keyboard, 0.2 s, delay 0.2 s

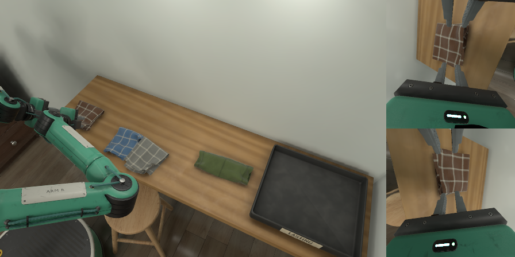R -463 864 674, 9 77 63, 19 -64 75, 22. L -563 861 710, 43 74 51, -32 65 -69, 22. Base. Camera 927, 0 80 60, 100 0 0

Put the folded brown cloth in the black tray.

R> a1 r7 s3 q1 L> a2 r7 s3
